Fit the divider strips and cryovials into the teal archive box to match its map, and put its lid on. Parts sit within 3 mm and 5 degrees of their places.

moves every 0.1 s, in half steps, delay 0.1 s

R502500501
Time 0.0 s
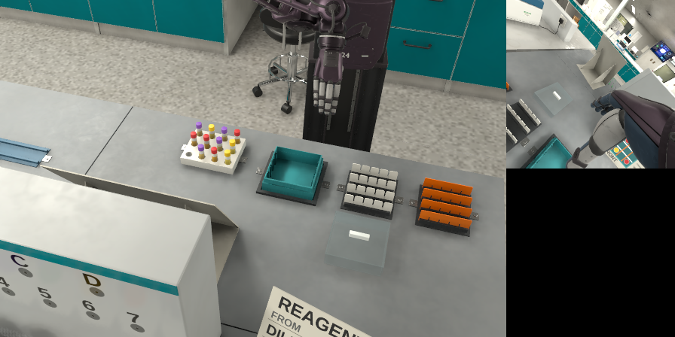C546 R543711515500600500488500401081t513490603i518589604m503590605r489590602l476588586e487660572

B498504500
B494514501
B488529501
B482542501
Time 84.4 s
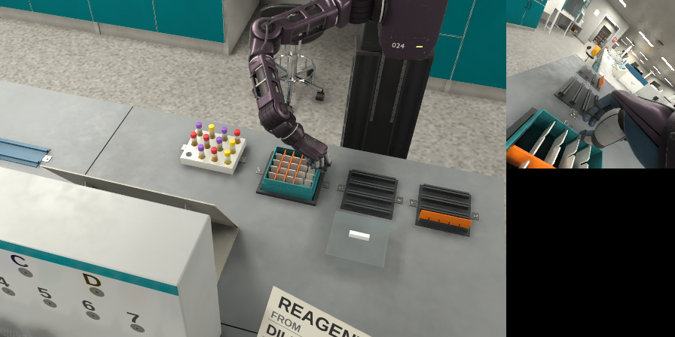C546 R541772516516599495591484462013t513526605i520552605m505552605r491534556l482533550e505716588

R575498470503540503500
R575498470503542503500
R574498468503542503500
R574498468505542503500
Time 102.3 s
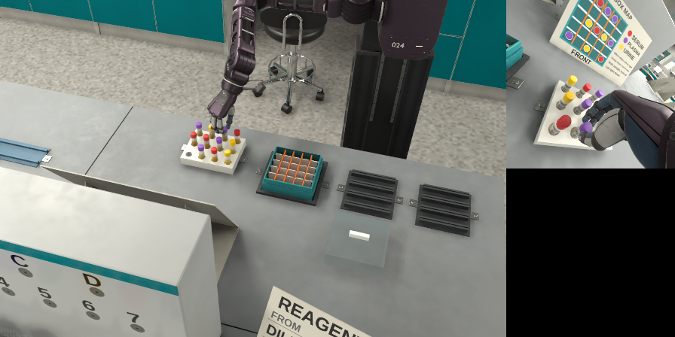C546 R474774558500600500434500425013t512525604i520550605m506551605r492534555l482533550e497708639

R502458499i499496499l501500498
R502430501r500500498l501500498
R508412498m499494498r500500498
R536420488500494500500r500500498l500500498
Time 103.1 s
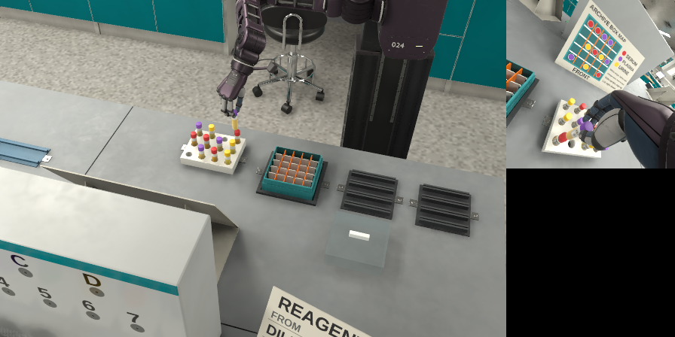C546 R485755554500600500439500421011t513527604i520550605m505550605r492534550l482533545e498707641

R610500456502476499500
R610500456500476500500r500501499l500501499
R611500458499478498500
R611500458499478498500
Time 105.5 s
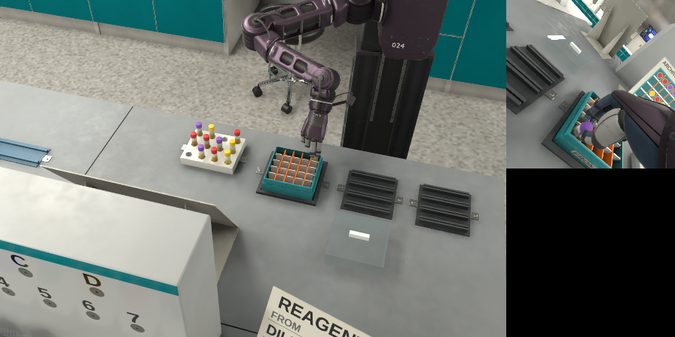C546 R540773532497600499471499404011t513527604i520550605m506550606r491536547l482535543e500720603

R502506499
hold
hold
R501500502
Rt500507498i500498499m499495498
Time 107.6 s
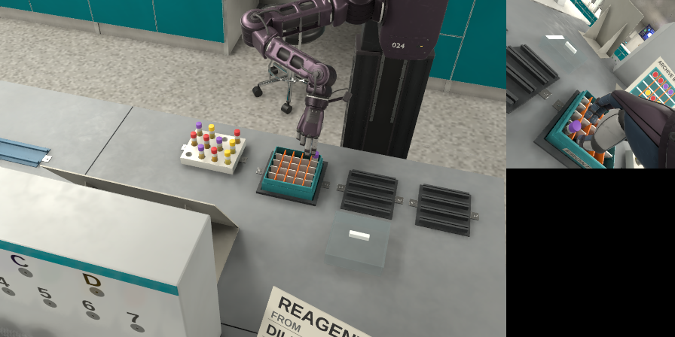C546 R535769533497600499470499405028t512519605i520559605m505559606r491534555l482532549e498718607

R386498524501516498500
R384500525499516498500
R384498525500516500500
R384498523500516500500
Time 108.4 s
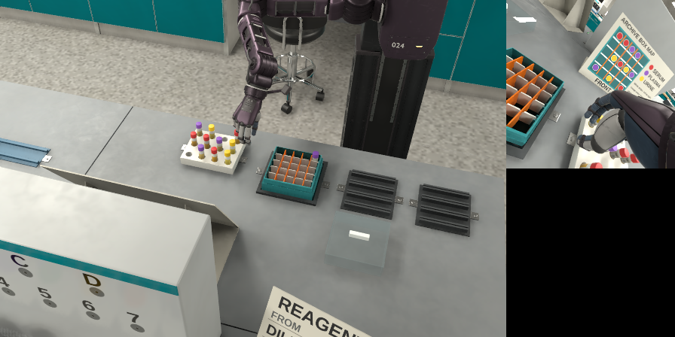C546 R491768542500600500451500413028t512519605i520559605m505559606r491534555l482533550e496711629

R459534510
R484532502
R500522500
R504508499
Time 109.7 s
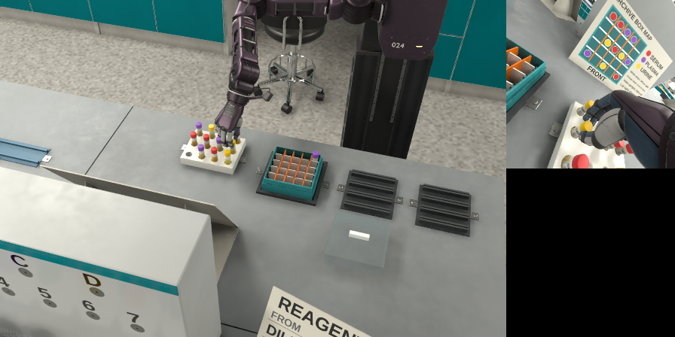C546 R481774545500600500448500415014t512526605i520552606m505552606r491534555l482533550e496711629

Rt500503499i500497499m500498499
Rt501509497i499496498m500496498r500500499l501500499
Rt501514496i499495498m500493497r500500497l501500498
Rt501512496
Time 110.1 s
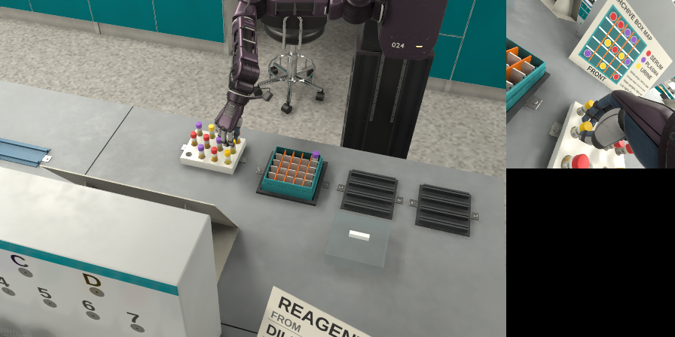C546 R481774545500600500448500415011t512526605i520550606m506551606r491534555l482533550e496711629

R502490499t501511497m499494498l501500498
R502472499r500500498l500500498
R502444499r500500498
R502416499
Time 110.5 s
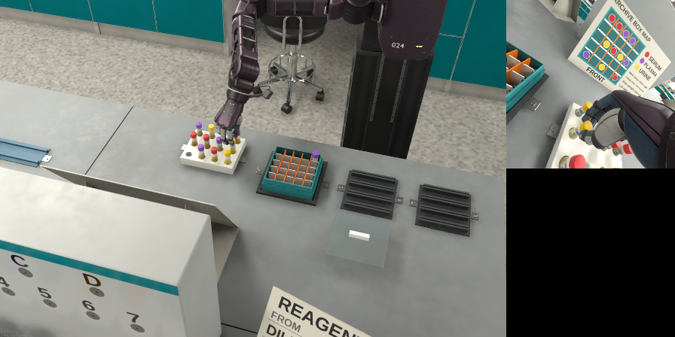C546 R481771544500600500448500415011t513527605i521550606m505550606r492534552l482533547e496711630

R520412496500496500500r500500498l500500498
R552430491500490500500
R585458486500484500500t501512496i498493498m500494497r500500498
R607482482500482500500t501513496r500501498l500501498
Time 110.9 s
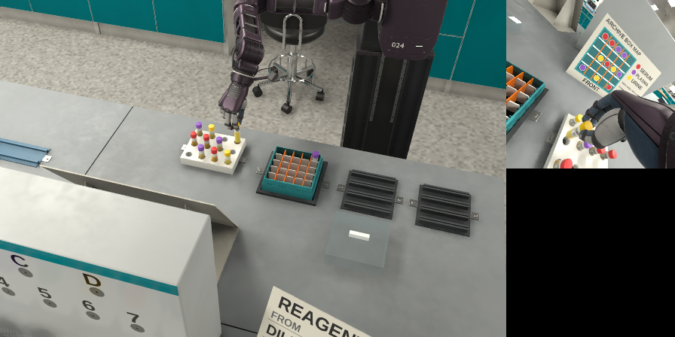C546 R486757544500600500451500413011t513527605i520550606m505550606r492534550l482533545e496709632

R615494480500482500500t501514496m500493497
R617500479500482500500t501515495i499492497r500501498
R617500479502482499500l500501499
R617500479501480498500r500501499
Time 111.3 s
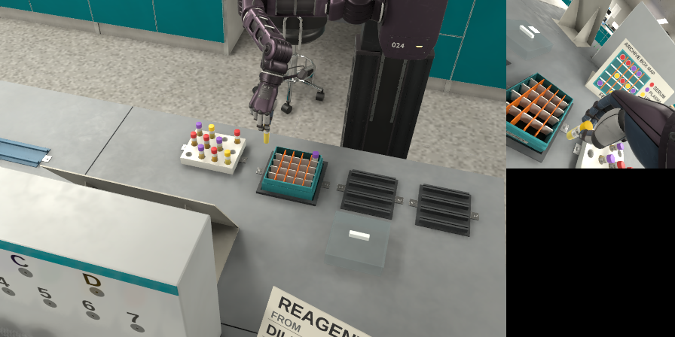C546 R508755540499600500462499407010t512527605i520550606m505550606r492535548l482534543e496710627

R603508481499484498500
R580524488500490500500
R550532492500494500500e502506470
R522530498t502512496i498494498m500494497e501498487
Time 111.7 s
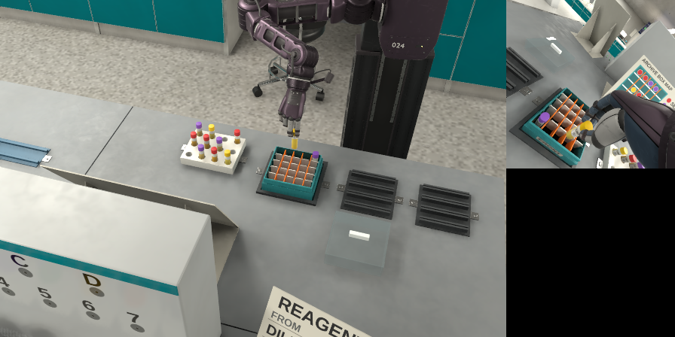C546 R526758536499600500471500404010t512528605i521549605m505550606r492536547l481535543e496714617

R506518498t501510497i498495498m500495498
R501510502
hold
hold
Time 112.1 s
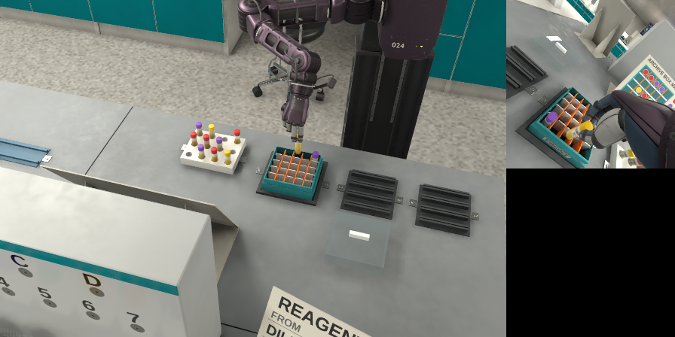C546 R527762536500600500472500404011t512527605i520550605m505550606r492536547l481535543e497714615

hold
R504506499499500502500
R504516499
R504528501499500502500
R502538501
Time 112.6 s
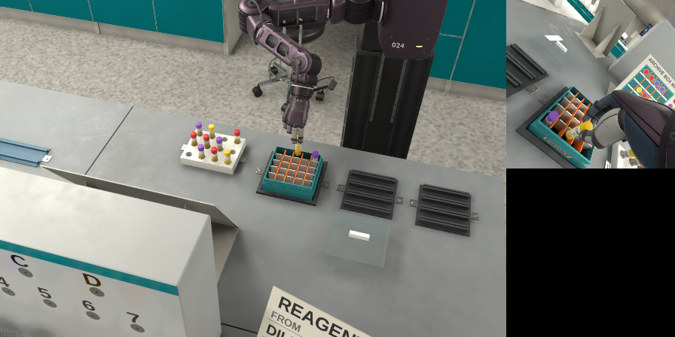C546 R527764536499600499472499404011t512527605i520550605m505550606r492536547l481535543e497714615

R502542501
R502544499
R502536499
R502526499
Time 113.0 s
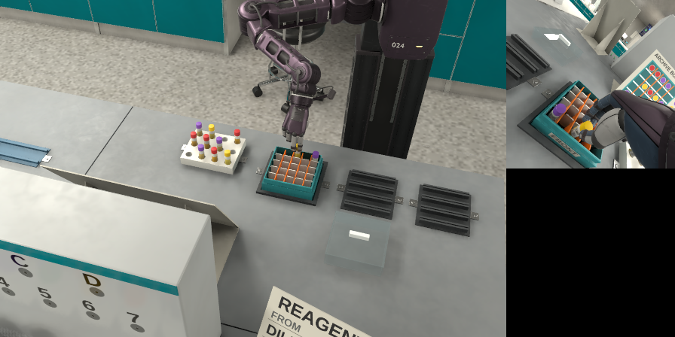C546 R527772536499600499472499404011t512527605i520550605m505550606r492536547l481535543e497716614

R502514501
R502506501
hold
hold
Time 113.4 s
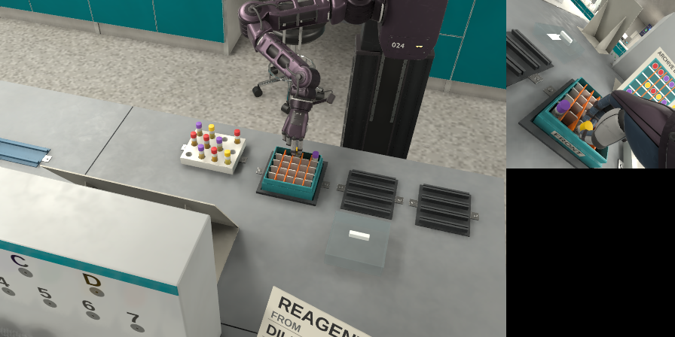C546 R528775536499600499472499404011t512527605i520550605m505550606r492536547l481535543e497717614

hold
hold
R502502501
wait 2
Rt501512496i499494498m500494497
Rt501513496i499493498
Rt501515495i499492498m500493497
Rt500507498i499496499m500496499
Rt500499500i499500500m500500501
Rt500498500i499503500m500502500
Rt500496500i500504500m500504500
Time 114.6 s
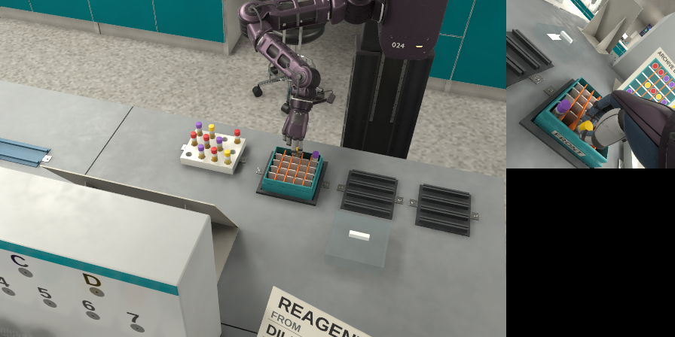C546 R528775536499600499472498404012t512526605i520550606m505551606r492536547l481535543e497717614

Rt500493499i500509499m500509499r500500501l500500501
Rt500494500r500497503l501498502
Ri500504500m500505500r500498505l501498504
Rt500499500m500501500r500499503l500499503
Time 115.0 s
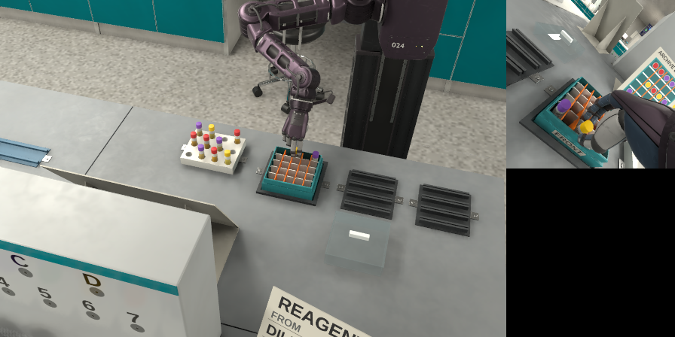C546 R528775536499600499472499404026t512520604i520558605m505558605r492535548l482534544e497717614

Rr500500502l500500502
Rr500500502l500501503
R502492499
R502482501r500500502l500500501
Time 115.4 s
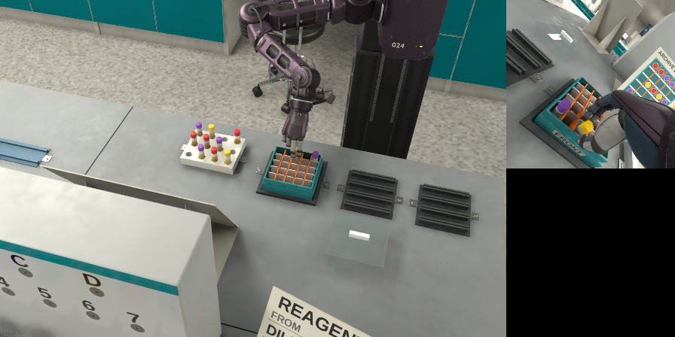C546 R528775536499600499472499404027t512519604i520559605m505560605r492534553l482533548e497717614

R490470507500502500500r500500502l500500501
R467462516500506500500
R437464526500510500500
R413478537500512500500r500500501l501499501
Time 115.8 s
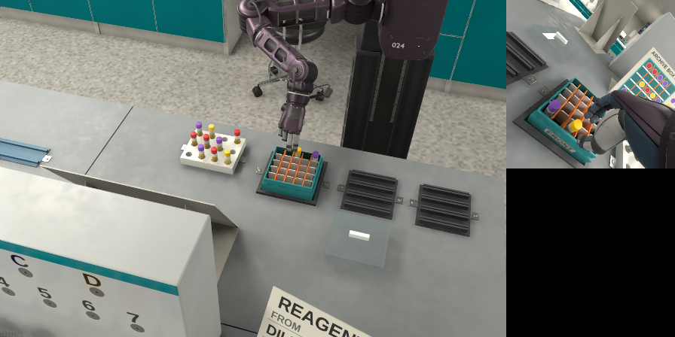C546 R524769538499600499469499405027t512519604i520559605m505560605r492533555l482534549e496715617

R399492546502514499500
R393500549501516498500
R391500548501516498500
R393500547500516500500
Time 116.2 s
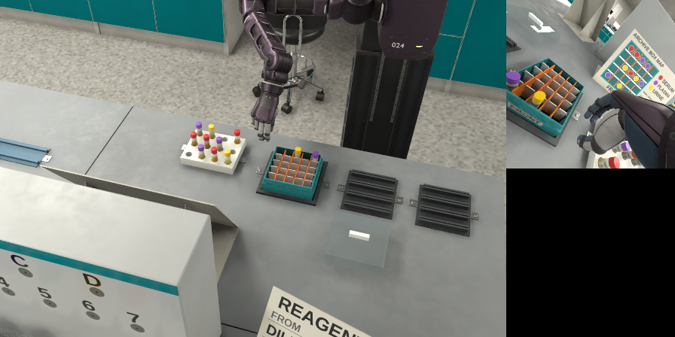C546 R504768547500600500460500408027t512519604i520559605m505560605r492533555l482533550e496710631

R402506543500514500500
R421520535500512500500
R448530523500508500500e501504512
R476536511
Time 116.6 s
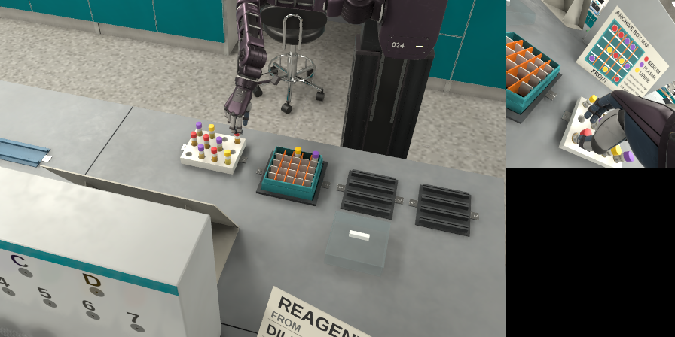C546 R486770555501600500453500412027t512519604i520559605m505560605r492533556l482533550e498706640

R494528502
hold
hold
hold
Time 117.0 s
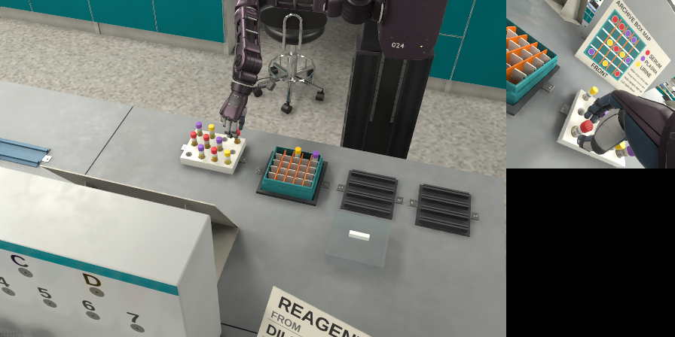C546 R484775556500600500452500412027t512519604i520559605m505560605r492533556l482533550e498707640

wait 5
Rt500504500i500494500m500495500
hold
Rt500504500i500494500m500495500
Rt500504500i500494500m500495500
Ri500494500m500495500
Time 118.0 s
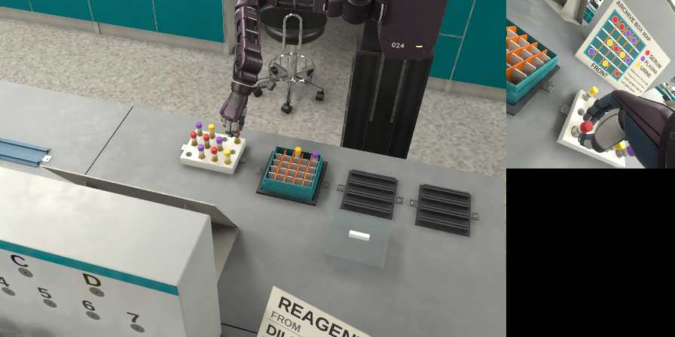C546 R484775556500600500452500412019t512523604i520554606m505555605r492533556l482533550e498707640

Rt500503501i500494500m500495500
Rt500499500i500499499m500495500
Rt501503499i499497499m500499499
Rt501509497i499496498m500498498r500501499l500500499
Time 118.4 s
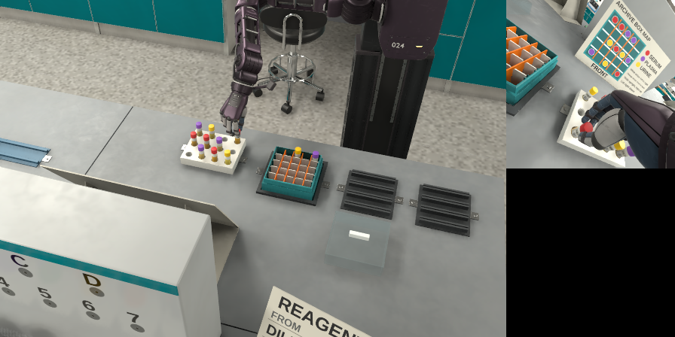C546 R484774556500600500452500412013t512524605i520548606m505550606r492533556l482533550e498707640

Rt501512497i499495499m500498498r500500497l500500498
R502488499t501510497m500497498
R502472499i499494498m500496498l501500498
R502446499r500500498l501500498
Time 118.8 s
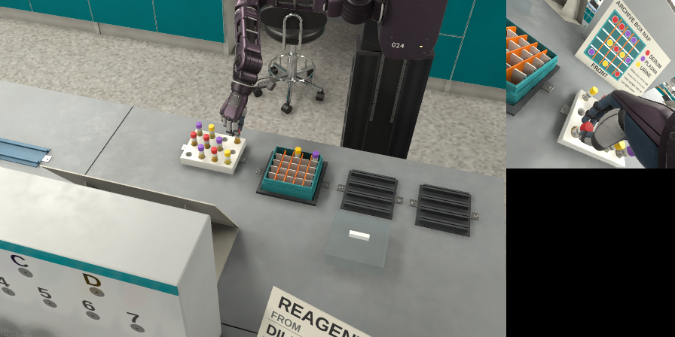C546 R484774555500600500452500412011t513526604i520549606m505550605r492534553l482533548e498707640

R502420499500498500500r500500498
R518414491501492502500t501510497m500495498r500500498l500500498
R545428477500486500500r500500498l500500498
R575456464502484499500t501512497i498494498r500500498
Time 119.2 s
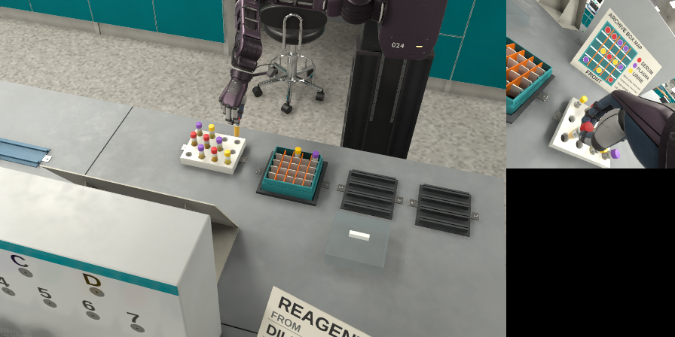C546 R485761555500600500453499412011t513526604i520548606m506550605r492533551l483533546e498705642

R593480453502482499500i498493497m499495498r500500498l500501498
R602494448500482500500t501513496m499494498r500501498
R604500447500482500500
R592508457500486500500i499493498l500501499
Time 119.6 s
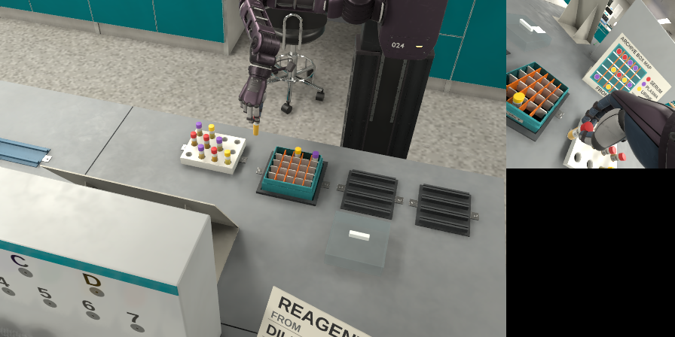C546 R501755547500600500464500407010t512526604i520548605m505550605r492533549l482534544e497707635

R570524468500490500500r499501499
R542532480499494498500
R519530493
R506520498
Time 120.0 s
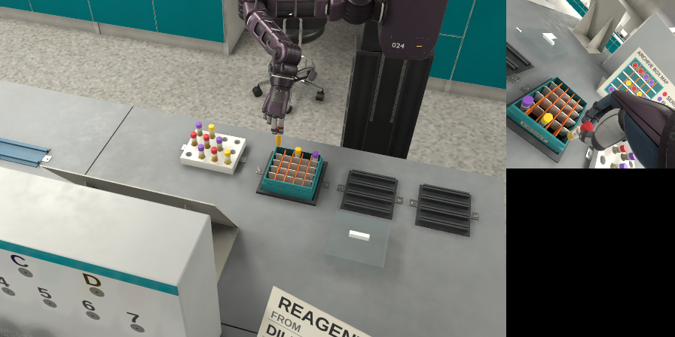C546 R515759540500600500471500404010t512526604i520548606m505550605r492535547l482535543e496711625

hold
hold
hold
R502506501498500501500
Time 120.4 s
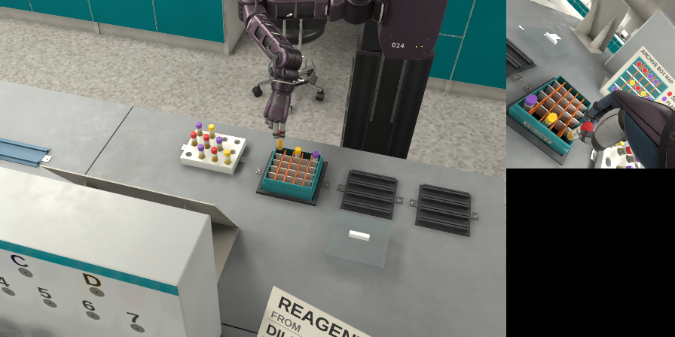C546 R515762540501600500471500404010t512526604i520548606m505550605r491535547l482535543e496712625

R504516501496500499500
R504528501
R502536499498500499500
R502542499
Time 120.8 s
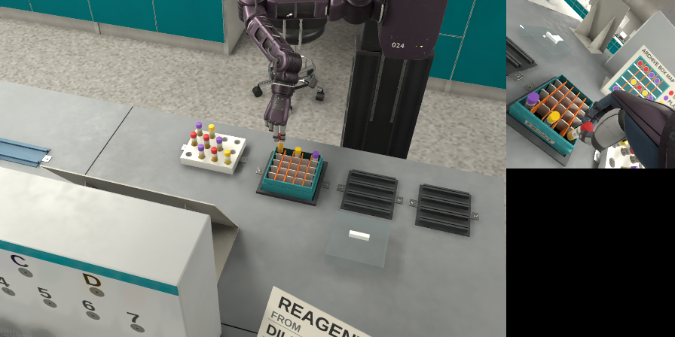C546 R515765540501600498471499404010t512526604i520548606m505550605r491535547l482535543e496712625

R502544499
R502536499
R502526499
R502514499
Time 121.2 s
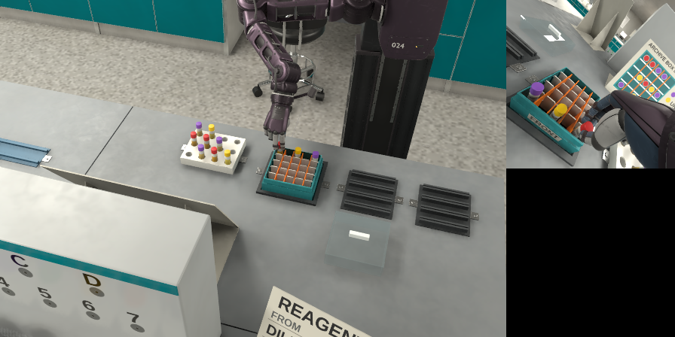C546 R515773539501600498471498404010t512526604i520548606m505550605r491535547l482535543e496714624

hold
R502502501
hold
hold
R502498499
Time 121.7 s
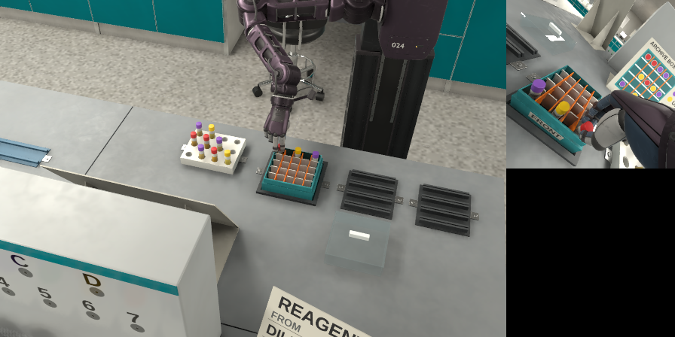C546 R515775540501600498471498404010t512526604i520548606m505550605r491535547l482535543e496714623

hold
Rt500506499i499496499m500497499r500501500
Rt500501500i500499500m500499500r500500499
Rt500498500i500502500m500502500r500499500
Rt500496500i500504500m500504500r500499500
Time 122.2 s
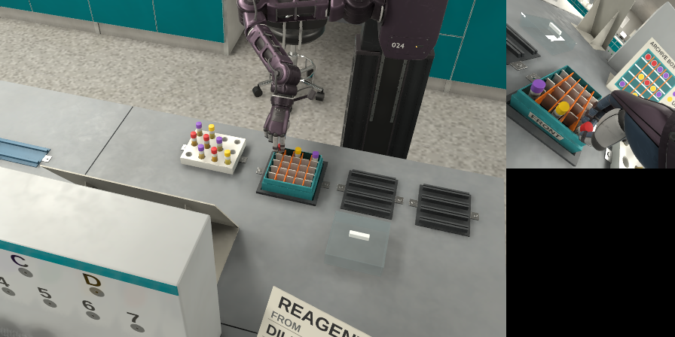C546 R515775539501600498471498404012t512525604i521548606m505550606r492535547l482535543e496714623

Rt500493500i501512500m500509500r500500501l500500501
Rt500493500i499511499m500508500r500501504l501498502
Rt500498500i499507499m500505500r500500504l500499504
Ri499501500l500499503
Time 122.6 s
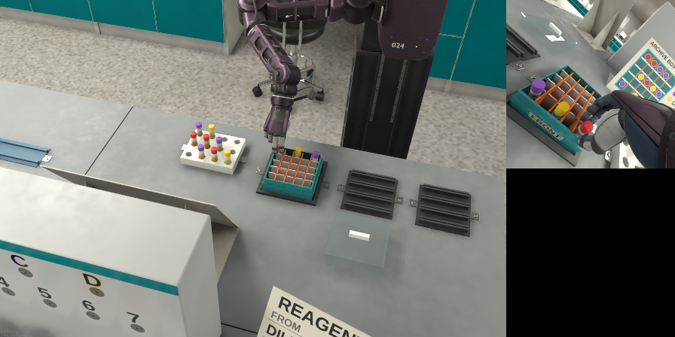C546 R515775539501600498471498404028t512518604i520559605m505559605r492535550l482533545e496714623

Rr500499504
Ri500499500r500499504l500500501
R502492499l500500501
R502482501l500500501
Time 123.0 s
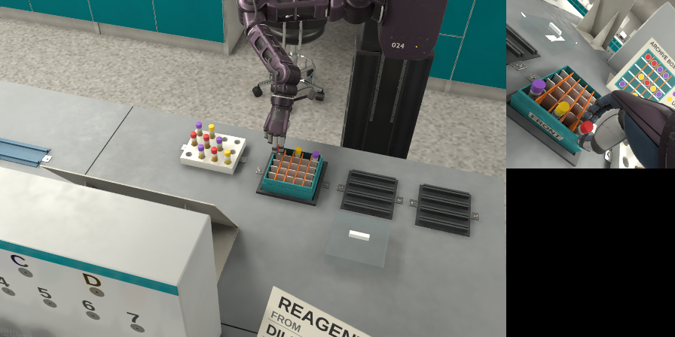C546 R515775539501600498471498404027t512519604i520559605m505560606r492533554l482533547e496714623

R487470498500504500500l500500501
R460462493500510500500l500500501
R428466487502518501500l501500501
R399480483502522501500l501500501
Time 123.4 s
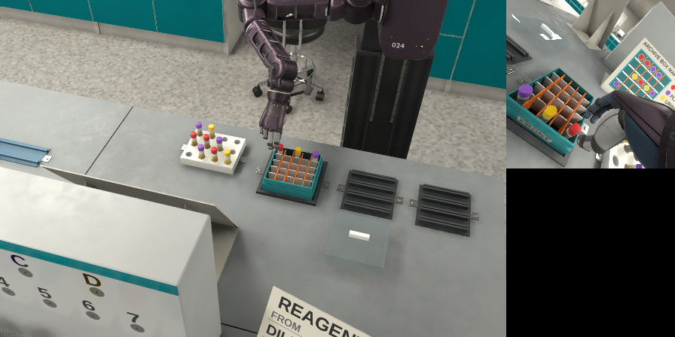C546 R511769539501600498467499405027t512519604i520559605m505560606r492533555l482533548e496713625

R386494481502524501500
R380500480501524502500l500500501
R391506481501524504500
R410520484501520504500
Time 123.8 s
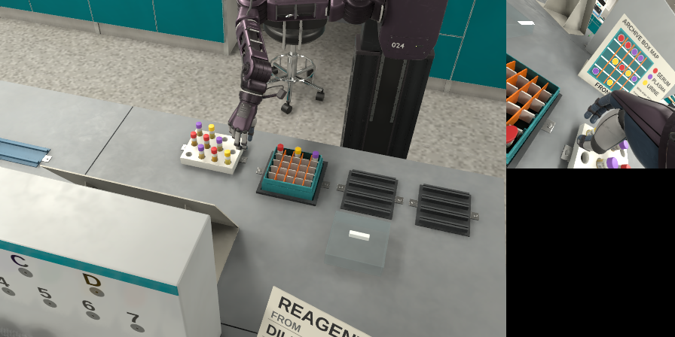C546 R488767535501600499453500412027t512519604i520559605m505560606r492533555l482533549e496713624

R438530489501514502500
R469536494501508502500
R492528500
R502516501
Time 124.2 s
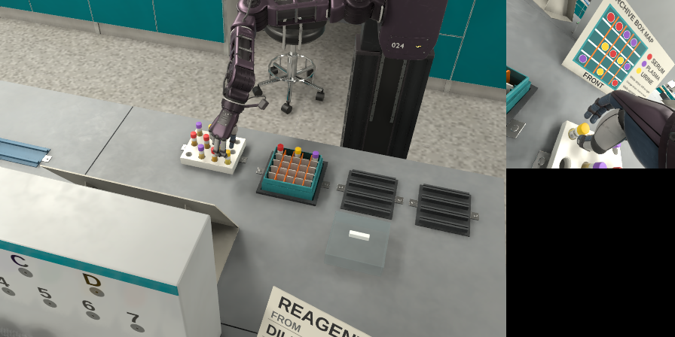C546 R477773534500600500446500416027t512519604i520559605m505560606r492533555l482533550e496715620

hold
hold
hold
Rt500505500i500495500m500494500
hold
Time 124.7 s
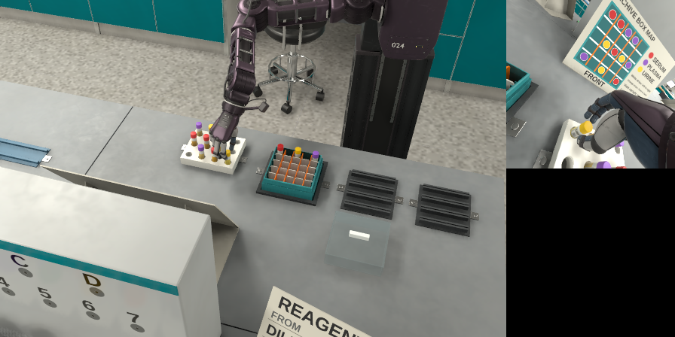C546 R477774534500600500445500416027t512520604i520559605m505559606r492533555l482533550e496716619

Ri500495500m500494500
Rt500504500i500495500m500494500
Rt500504500i500495500m500494500
Rt500504500i500495500m500494500
